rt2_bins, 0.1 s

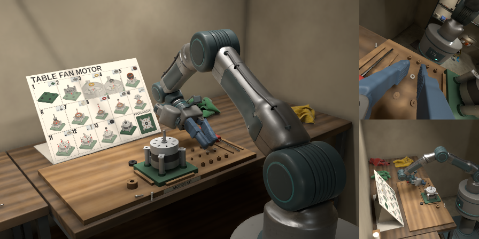R 499 -107 56, -84 -8 -53, -18 97 14, 23. Base. Camera -441 611 579, 78 -51 -35, -56 -83 -2

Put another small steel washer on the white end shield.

0 125 128 123 128 128 128 213 128 128 128
